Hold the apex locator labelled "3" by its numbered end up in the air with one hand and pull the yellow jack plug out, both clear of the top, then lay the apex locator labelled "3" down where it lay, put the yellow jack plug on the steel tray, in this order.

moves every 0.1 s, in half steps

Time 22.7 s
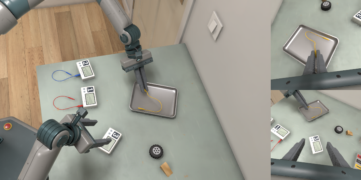C559 R489753352548579538562500421078e414745269 L533781414531581451411506454006e454684494

hold
hold
hold
hold
hold
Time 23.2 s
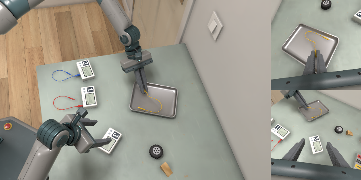C559 R489753353548579538562500421078e414745269 L533782414532581451411507454006e455682493

hold
hold
hold
hold
hold
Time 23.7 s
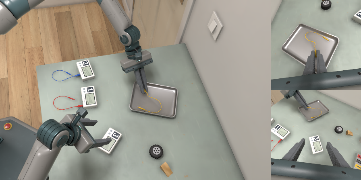C559 R489753352548579538562500421078e414745269 L533782414532581451411507454006e455682493

hold
hold
hold
hold
hold
